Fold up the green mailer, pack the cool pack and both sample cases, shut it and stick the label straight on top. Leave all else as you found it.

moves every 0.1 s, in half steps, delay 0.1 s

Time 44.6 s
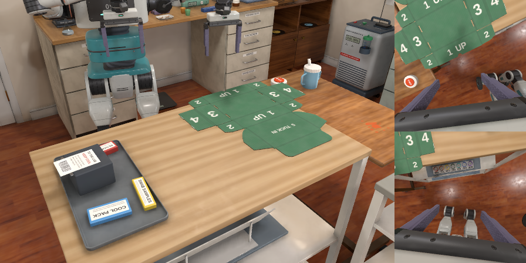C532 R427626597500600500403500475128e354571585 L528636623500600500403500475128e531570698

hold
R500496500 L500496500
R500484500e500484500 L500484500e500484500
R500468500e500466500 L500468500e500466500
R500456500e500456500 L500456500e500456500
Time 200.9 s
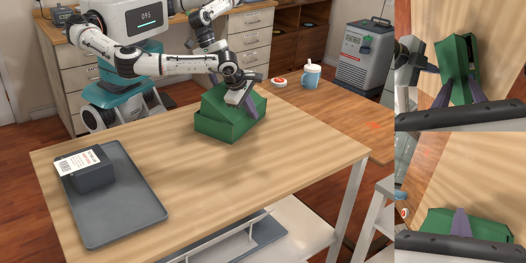C532 R553659523541587527449547428000e450599506 L526644545538589473428546552046e537577628

L498522504493500490500
L499514502
hold
hold
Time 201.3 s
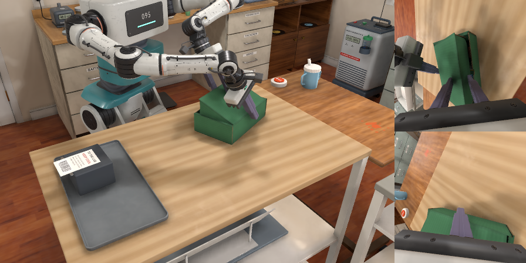C532 R553659523541587527449547428000e450599506 L525647545542586470431552550047e538578628

R509476495 L497506505511498514520
R512452484496498500530 L491508509522498528500
R484448458472484498500e491452485 L489506510524500533500
R450458435448470498500e459444459 L487508509524500533526e496510489
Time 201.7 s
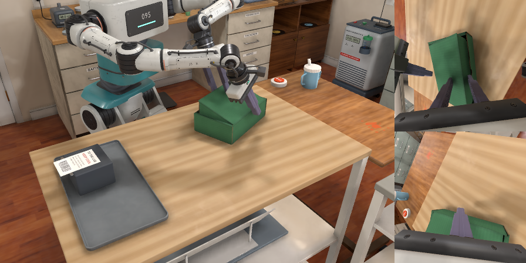C532 R552651518540589522453540421000e450593506 L524647547528594481424534555046e538579627

R437462422437464498500e443448452 L484512510523500532500e494512484
R437462422435462497500e440452457 L486514507520500529510
R439466426437464498500e436458462 L488520508518500524500
R443470428437464498500e440464468 L491522505515500520500
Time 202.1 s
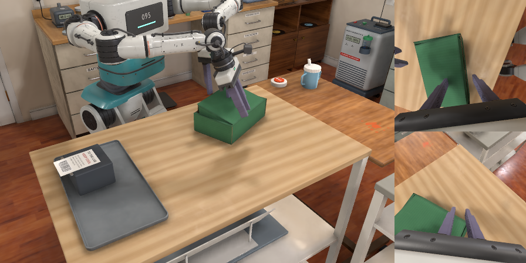C532 R537642499543589484482491402030e436583496 L521651548505600497419506558075e536582624

R449474430436464499500 L494522504509500513500
R451478434436464499500 L497522503506500507500
R454478437437462498500 L499518502
R455478440437462498500 L499514502
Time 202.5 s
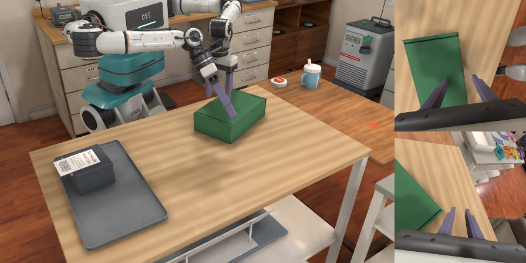C532 R527637486552576460506450414030e421578490 L521654549500600500419500558075e536585622

R458480448435464497500
R461484456435464497500e432504484 L499506502
R461484460435464497500 L500490500
R459482464438464496500 L506472501501500503460
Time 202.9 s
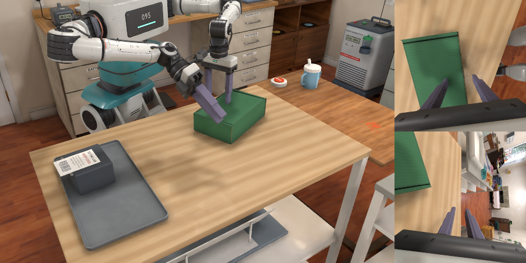C532 R518633476567550445524415453030e405580486 L521654549501600500419500558075e536585622

R442482464451468497500 L541460497491500505460
R421478466466472498500 L579460495483500508460
R401478466482474496500 L596462493482500511500e518496541
R386484465492476498500 L596462493480500510500e515498534
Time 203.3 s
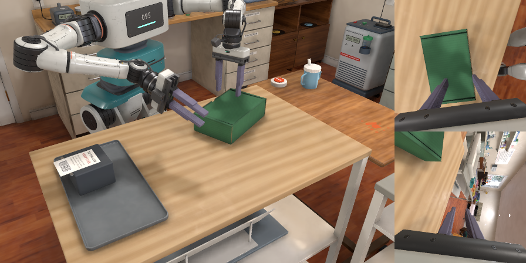C532 R501629468580533451529406484030e375586487 L535645548494599490419501558056e539584629

R383490466496478498500 L592460492480498510460e511502529
R390492471497480497500 L586466495481498509465e508500517
R420494478497486497500 L556478497488500503500
R454496485496492498500 L521490498496500500500
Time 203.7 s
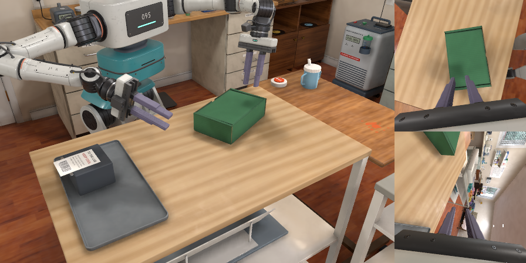C532 R477627462588530462529405491030e346595503 L553637547488597477419504558000e541584633

R472500489497494501500
R474502490498494499500
R473500492498494499500
R473500492
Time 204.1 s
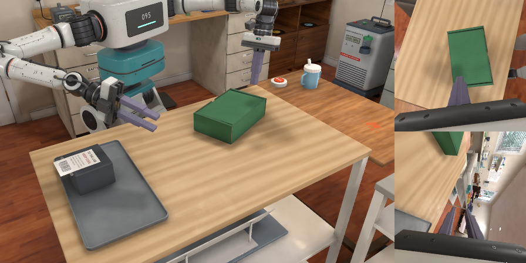C532 R472627460589529466529404494030e341593507 L553637547488597477418503558000e541584633

R473502492500496500500
R471500491498494499500
R469500490
R465502490498494499500
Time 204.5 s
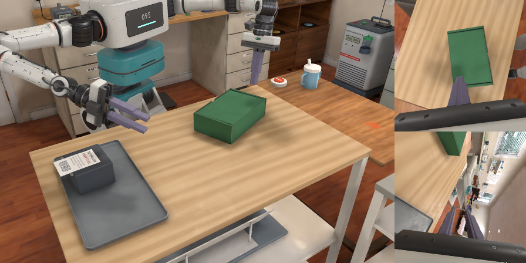C532 R464627458591528468528404496030e339584509 L553638547488597477418504558000e541584633

R457504489498490499500e501438512
R452508489497490501500e500452513
R450508490498490499500
R442510487498490499500
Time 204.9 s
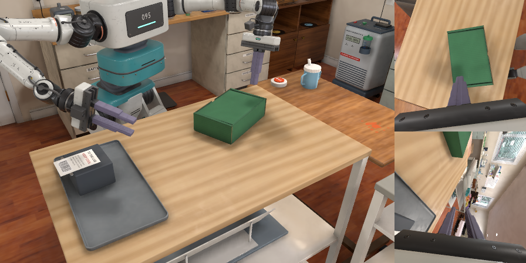C532 R455628456593527474528404499030e340572512 L553638547488597477418504558000e541584633

R417514479498486499500
R391520474496480498500
R379526471496478498500
R381532472496478498500
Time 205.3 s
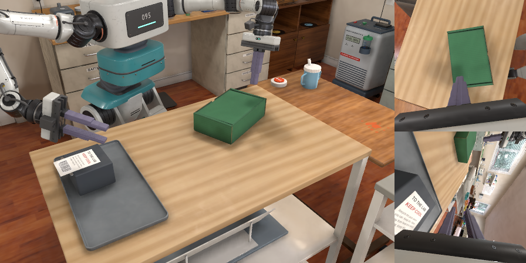C532 R432632450596526486527404505030e341569513 L553637547488597477418504558000e541584633

R383536472495478497500
R386540474495480497500
R401544476496484498500
R414546480496486498500
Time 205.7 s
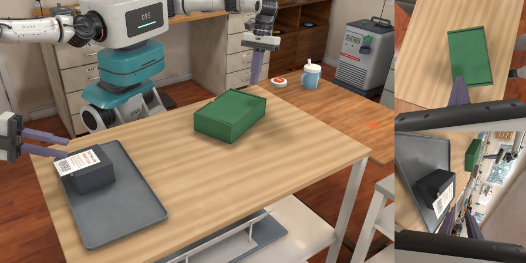C532 R405642444597525501524404513030e344579505 L553637547488597477418504558000e541584633

R432538484496488498500
R460524491498492499500
R485512495
R497506497
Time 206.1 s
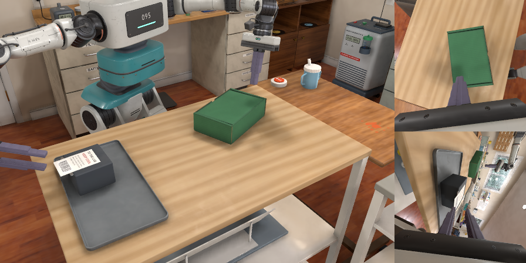C532 R396646442597524506523404515030e349590500 L553638547488597477418504558000e541584633

hold
hold
hold
R515518500503500493500
R530534501506500487500
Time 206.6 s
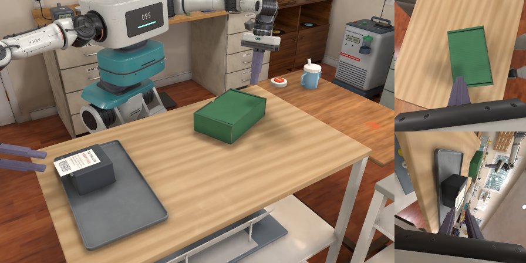C532 R397646442597524506523404515030e350593499 L553637547488597477418504558000e541584633

R543532502505500489500
R545514503503500493470
R531504503
R513502501
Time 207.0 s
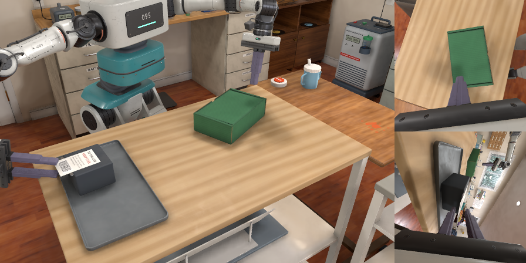C532 R406652443598516507515402511029e353597498 L553637547488597477418504558000e541584633

R503500499
hold
hold
hold
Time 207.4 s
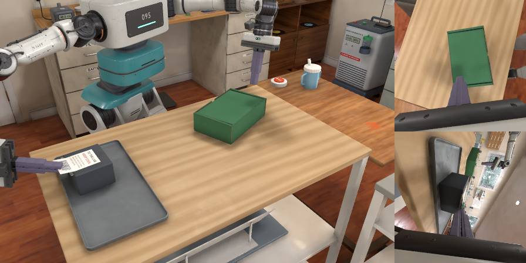C532 R407652443599516507515402511000e353597498 L553637547488597477418504558000e541584633

hold
hold
hold
hold
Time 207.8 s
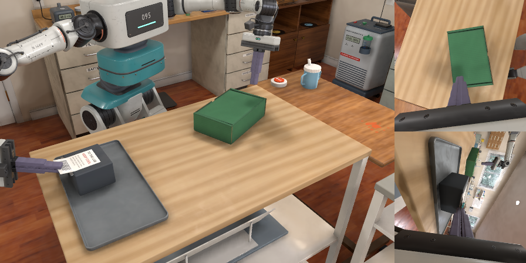C532 R407652443599516507515402510000e353597498 L553638547488597477418504558000e541584633

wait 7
Re500500500
Re500500500
Re500500500
Re500500500
Re500500500
Re500500500
R503504499e500500500
Re480516515
Re475522521
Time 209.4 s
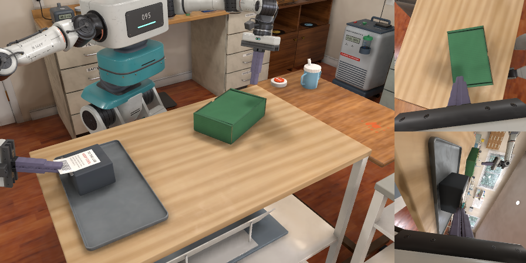C532 R407652443598516507515402511000e353597498 L553637547488597477418504558000e541584633

Re468532527
Re461538533
Re455540541
Re450542545
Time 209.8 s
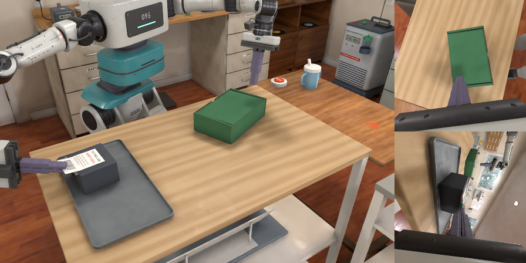C532 R411652444599513510512401509000e352601499 L553637547488597477418504558000e541584633

Re451542548 L501502498
Re457542546
Re466542541
R467502491e478542534
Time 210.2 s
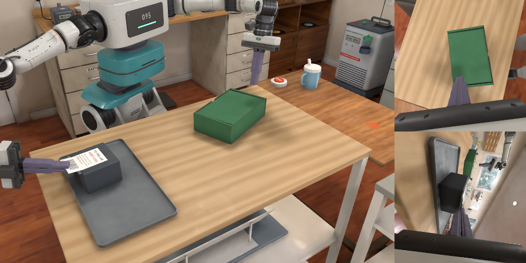C532 R408652443599515508515402511000e346609506 L553638547488597477418503557000e541584633

Re493536521
R499496497e498524514
R499482497
R494468495
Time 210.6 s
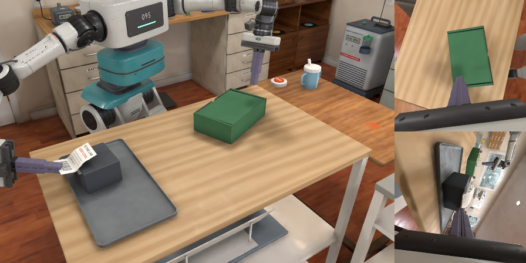C532 R406651442598516506515402511000e344614509 L553638546488597477418503558000e541584633

R484462491
R480458486
R477456483
R492466494500502500500
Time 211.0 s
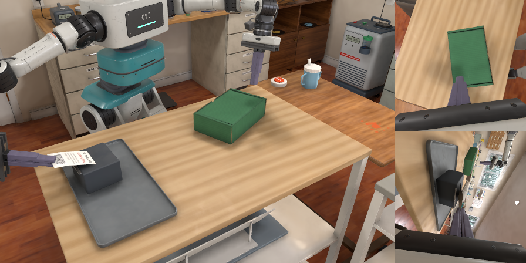C532 R402641439598517506516402511000e344609507 L553638546488597477418504558000e541584633

R521484512500506500500
R538496527501510498500
R542494528501512498500
R542494528500512500500e464508549
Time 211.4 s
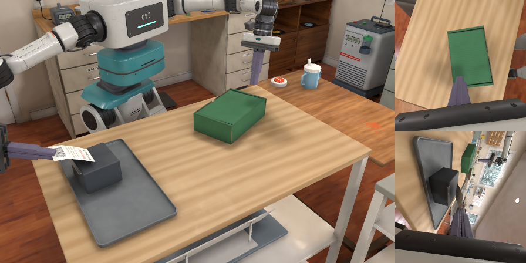C532 R408639443599516501516402510000e336611517 L553638547488597477418504558000e541584633

R552496535500512500500e467506553
R573496547500518500500e465512566
R588494558498522499500e467514571
R599492568498526499500e473506564
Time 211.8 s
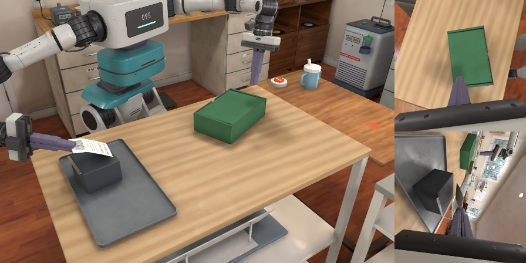C532 R422638452598517489518402508000e329613530 L553637546488597477418504558000e541584633

R608494567500528500500
R614494555501530498500
R618494539501532498500
R619496519500528500500
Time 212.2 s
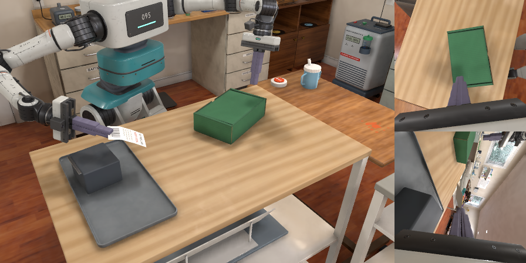C532 R446636464593516467519402504000e327612533 L553638547488597477418504558000e541584633

R618498506500524500500
R592500501502518501500e560498404
R550502501502510501500e541498444
R527504504500504500500
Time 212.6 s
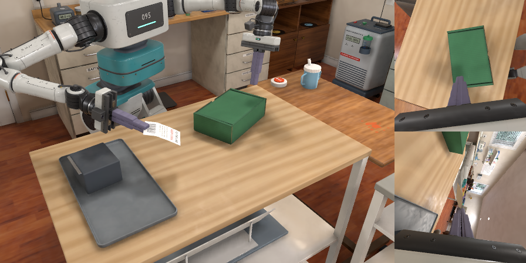C532 R468635466586516452519402501000e338610514 L553638546488597477418504558000e541584633

R524502505500502500500
R525500503499502502500
R524502505499504502500
R524502505500504500500
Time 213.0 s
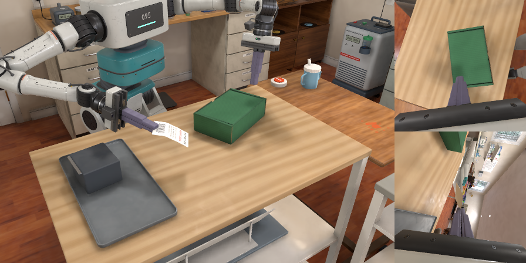C532 R473636467585516449519402501000e343608508 L553638546488597477418504558000e541584633

R524500505
R522500504500504500500
R519500502
R521498503500504500500
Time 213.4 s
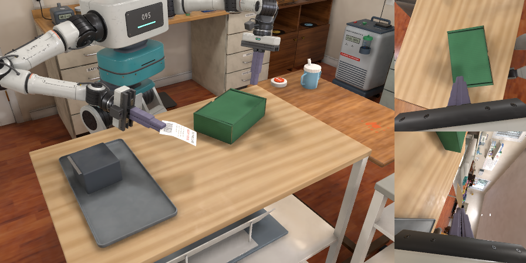C532 R478636468583516447519402500000e350604501 L553638546488597477418504558000e541584633

R531500510502506501500
R546500524500508500500
R557502535500506500500
R558500538500506500500
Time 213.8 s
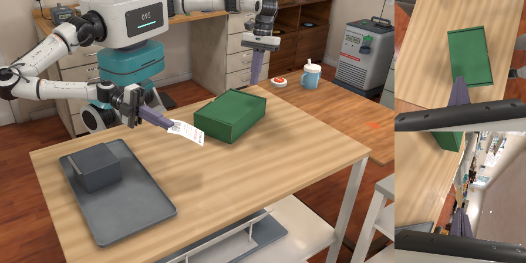C532 R486636472581516443519402499000e359623501 L553638546488597477418504558000e541584633

R562500551500510500500
R573500575500514500500
R571500599500516500500
R554500617500518500500
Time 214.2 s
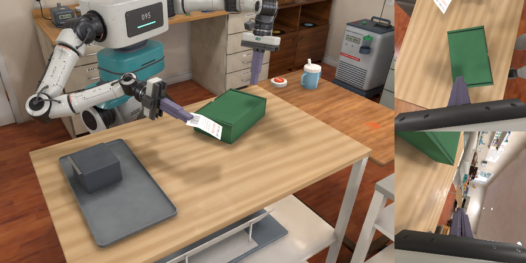C532 R503636489574516435519402497000e385648510 L553638546488597477418504558000e541584633

R533502625500522500500e628578594
R514504628500526500500e620560608
R518506623501530498500e622542622
R540506615501534498500e629518630
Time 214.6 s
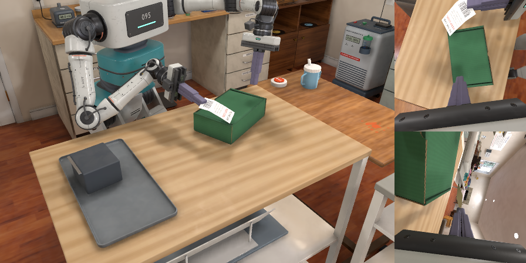C532 R508637517560516422518402494000e413662534 L553638546488597477418504558000e541584633

R562506605500534500500e630490628
R576506599502530501500e623466616
R564504576503522499500e598456578
R537502544500510500500e557466535
